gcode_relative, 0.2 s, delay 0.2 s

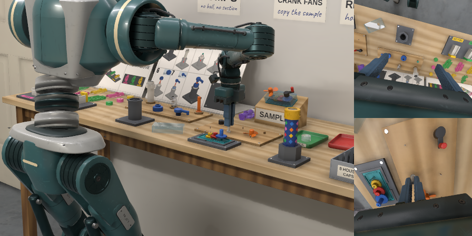R 483 -202 45, 0 -1 -100, 100 0 0, 7. L 410 198 305, 0 0 -100, 0 100 0, 110. Base. Camera -1061 -1267 562, 74 62 -26, 64 -77 1

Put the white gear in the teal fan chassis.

T1 G91 G1 X-21.7 Y4.4 Z16.9 A0.0 B0.0 C0.0 S0.0
